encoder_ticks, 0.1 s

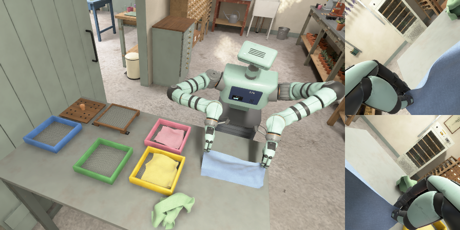R joints 92 59 -56 106 77 -96 95, 649 -137 118, 20 1 -98, 98 2 20, 0, tips 13 34 103, 17 45 104, 4 44 103. L joints 142 56 -123 106 78 -57 111, 644 121 118, 20 0 -98, -98 -2 -20, 0, tips 12 -34 104, 17 -46 105, 4 -44 105. Torso joints 114. Base. Camera 1331 -117 858, -74 -23 -63, -33 94 4
3097,2716,1409,3252,2920,961,3127,0,13,34,103,17,45,104,4,44,103,3663,2682,647,3254,2937,1404,3314,0,12,-34,104,17,-46,105,4,-44,105,114,0,0,2048

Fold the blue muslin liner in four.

3117,2711,1418,3235,2907,959,3121,0,14,42,100,17,40,102,4,44,103,3672,2689,658,3234,2931,1406,3293,0,14,-45,99,17,-36,101,4,-42,103,114,0,0,2048
